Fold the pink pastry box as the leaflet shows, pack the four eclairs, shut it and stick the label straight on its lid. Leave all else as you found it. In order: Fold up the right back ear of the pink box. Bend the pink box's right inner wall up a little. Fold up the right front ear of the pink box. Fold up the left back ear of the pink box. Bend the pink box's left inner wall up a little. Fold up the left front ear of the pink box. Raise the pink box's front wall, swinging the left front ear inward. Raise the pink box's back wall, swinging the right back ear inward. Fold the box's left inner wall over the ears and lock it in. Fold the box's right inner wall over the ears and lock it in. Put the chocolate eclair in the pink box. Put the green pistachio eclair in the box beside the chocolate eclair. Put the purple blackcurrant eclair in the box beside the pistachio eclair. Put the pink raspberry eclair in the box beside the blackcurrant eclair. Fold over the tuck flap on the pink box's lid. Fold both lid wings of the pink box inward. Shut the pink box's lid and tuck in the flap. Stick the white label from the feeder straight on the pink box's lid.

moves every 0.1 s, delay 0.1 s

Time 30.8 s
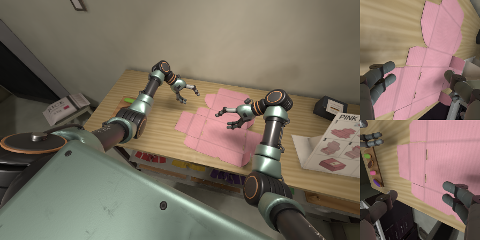C556 R552639344439577518574563477074t500454645i512545646m488545647e560613260 L514646389567574492574433492081t500549646i512451646m488452646e453606318

B501509479
hold
hold
hold
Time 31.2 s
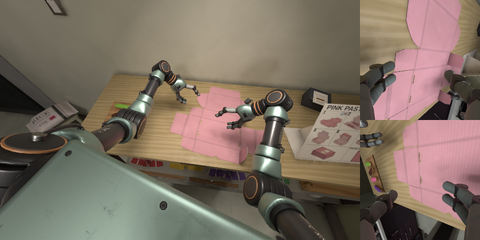C556 R552639343439577518574563477074t500454645i512545646m488545647e560613260 L514646389567574492574433492081t500549646i512451646m488452646e452606317

hold
hold
hold
hold
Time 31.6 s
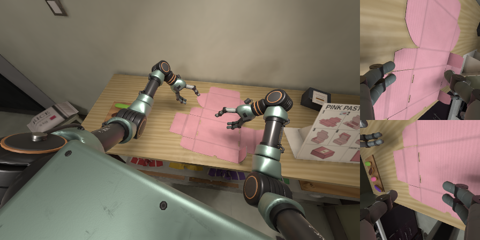C556 R552639343439577518574563477074t500454645i512545646m488545647e560613261 L514646389567574492574433492081t500549646i512451646m488452646e452606317

hold
R501518498 L501508497500500494500
R500537498500500499500 L500517497499500489500
R500547498 L499523497499500486500
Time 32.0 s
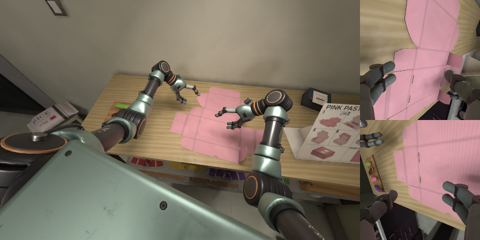C556 R552644343439577517574563477074t500454645i512545646m488545647e560614259 L514648389570570491570429492081t500549646i512451646m488452646e450607317

R501544499501500498500 L500520498499500486500
R501538498 L500513497499499491500
R501530498
R501519499
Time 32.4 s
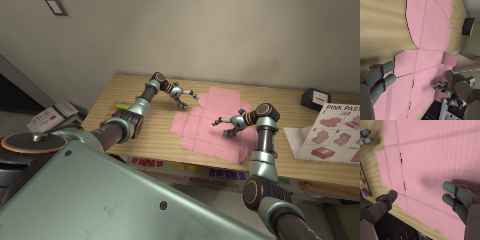C556 R552661343440578518575562478074t500454645i512545646m488545647e561615257 L514655388581558491558419494081t500549646i512451646m488452646e449607316

R500514498
L500500499
R497509499i500506501m500507501
R497508499499500501500i500509501m500509501
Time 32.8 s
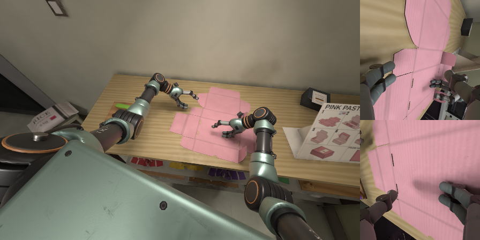C556 R553665344442579518576561478067t500454645i512539646m488538646e561615259 L514655389580559491558419493081t500549646i512451646m488452646e449606318

Ri500510501m500511501
Ri500512501m500513501
Ri500513501m500514501
Ri500515501m500515501 L501499501
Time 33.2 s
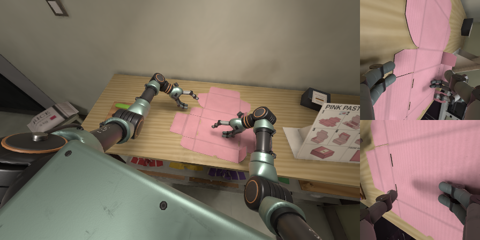C556 R554665344442580518576560477068t500454645i512539646m488538646e561615259 L515655389580559491558419493081t500549646i512451646m488452646e450606318

Ri500516501m500517501 L501500502
Ri500517501m500518501
Ri500517501m500518501
Ri500518501m500519501
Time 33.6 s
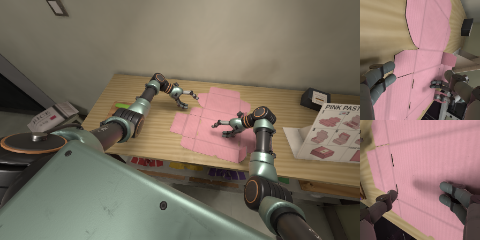C556 R553664344442580518576560477070t500454645i512540646m488540646e561615259 L515655389580559491558419493081t500549646i512451646m488452646e450606319

Ri500519501m500520500
Rm500520500 L504507499
Ri500519500m500520500 L510520498
Ri500519500m500521499 L515522496
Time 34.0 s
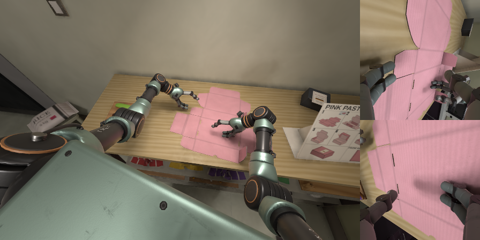C556 R553664345442580518576560477071t500454645i512542647m488542647e561615260 L517659389581559491558419493081t500549646i512451646m488452646e452605320

Ri500520499m500521499 L516513496
Rm500522499 L514500497501500502500
Ri500521499 L510493497500500505500
Rm500522498 L514483497500500508500
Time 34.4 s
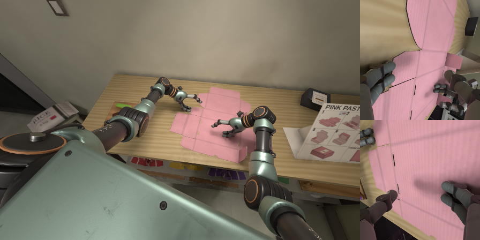C556 R554664345442580518576560477072t500454645i512543647m488543647e562615260 L521661388578562491561421493082t500549646i512452646m488448646e456605319

Ri500521499 L521471495501500513500m500505501
Rm500522498 L515472497501500511500m500508501
Ri500521499m500522498 L496488501500500501500m500511501
Rm500522498 L483510505499500493500m500510501
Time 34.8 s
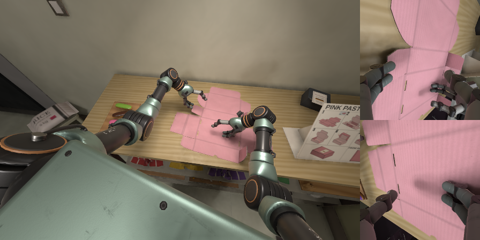C556 R553663345442579518576561478073t500454645i512544647m488544647e561615260 L524652387570571492570429491080t500549646i512452646m488452647e458607317

Rm500523498 L481529505499499490500m500502500
L494530502499499490500m500498500
Ri500522498m500523498 L508517498499500492500
Rm500523498 L517495496499500494500
